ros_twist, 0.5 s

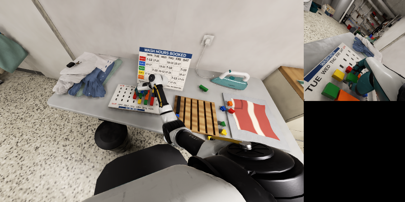R 582 -96 810, 16 17 -97, 44 87 23, 19, tips 15 29 124, 24 62 125, 6 63 125, -10 43 56, -22 41 51. Base. Head -17 52. Camera 87 -25 1419, 55 -18 -81, -30 -95 1

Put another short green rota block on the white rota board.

twist: {linear: {x: 0.001, y: -0.001, z: -0.023}, angular: {x: 0.00, y: 0.00, z: 0.00}}
gripper: {position: 0.005}
thumb: {thumb_x: 0.000, thumb_y: 0.000, thumb_z: 0.000}
index: {index_x: 0.000, index_y: 0.000, index_z: 0.000}
middle: {middle_x: 0.000, middle_y: 0.000, middle_z: 0.000}
ring: {ring_x: 0.000, ring_y: 0.000, ring_z: 0.000}
little: {little_x: 0.000, little_y: 0.000, little_z: 0.000}
cmd_vel: {linear: {x: 0.000, y: 0.000}, angular: {z: 0.000}}
head: {pan: 0.00, tilt: 0.00}
